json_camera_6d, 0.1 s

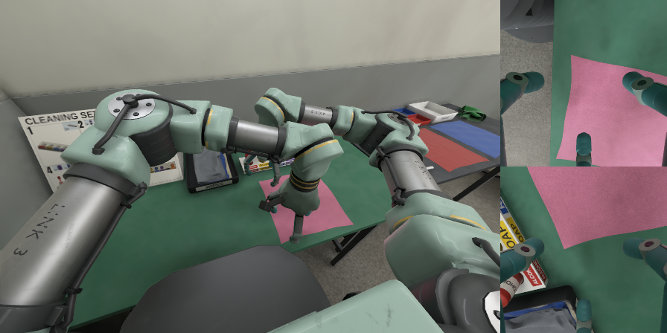R 51 22 587, -3 71 70, -51 59 -62, 88, tips 0 -52 147, 45 26 147, -45 26 147. L 113 144 457, 0 74 67, -82 -39 43, 88, tips 0 52 147, 45 -26 147, -45 -26 146. Base. Head -17 43. Camera 506, 0 -73 -69
{"right": {"position": [0.051, 0.022, 0.587], "rotation": [0.859, 0.377, -0.346, -0.511, 0.592, -0.623], "gripper": 0.088, "thumb": [0.000, -0.052, 0.147], "index": [0.045, 0.026, 0.147], "middle": [-0.045, 0.026, 0.147]}, "left": {"position": [0.113, 0.144, 0.457], "rotation": [-0.579, 0.547, -0.605, -0.815, -0.390, 0.429], "gripper": 0.088, "thumb": [0.000, 0.052, 0.147], "index": [0.045, -0.026, 0.147], "middle": [-0.045, -0.026, 0.146]}, "base": [0.000, 0.000, 0.000], "head": [-0.300, 0.750]}

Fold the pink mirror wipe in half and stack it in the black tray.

{"right": {"position": [0.053, 0.038, 0.600], "rotation": [0.827, 0.403, -0.392, -0.562, 0.567, -0.602], "gripper": 0.088, "thumb": [0.000, -0.053, 0.147], "index": [0.045, 0.026, 0.147], "middle": [-0.044, 0.026, 0.147]}, "left": {"position": [0.128, 0.164, 0.465], "rotation": [-0.572, 0.545, -0.613, -0.820, -0.391, 0.418], "gripper": 0.088, "thumb": [0.000, 0.052, 0.147], "index": [0.045, -0.026, 0.147], "middle": [-0.045, -0.026, 0.146]}, "base": [0.000, 0.000, 0.000], "head": [-0.302, 0.750]}
